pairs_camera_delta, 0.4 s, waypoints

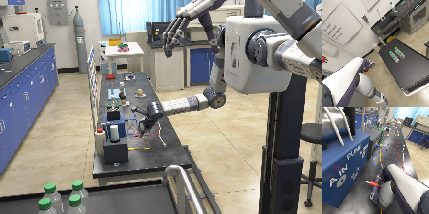R -117 161 1726, -31 92 25, -14 -31 94, 2, tips 18 34 106, 18 58 108, 7 45 64, -10 42 57, -22 41 52. L 76 -139 787, 4 95 32, 99 -7 11, 96, tips 15 12 123, 21 -106 124, 4 -106 125, -13 -107 122, -28 -104 102. Base. Camera 725, -3 -95 -32

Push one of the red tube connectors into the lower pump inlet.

R: position x=-29 y=+2 z=-4 rotation rx=+0.2 ry=+5.1 rz=+1.1 grip=-2 thumb thumb_x=+0 thumb_y=+3 thumb_z=-2 index index_x=+0 index_y=-4 index_z=-2 middle middle_x=+0 middle_y=+0 middle_z=+0 ring ring_x=+0 ring_y=+0 ring_z=+0 little little_x=+1 little_y=-1 little_z=+1 | L: position x=+0 y=+0 z=+0 | base forward=+0 left=+0 turn_left=+0.0
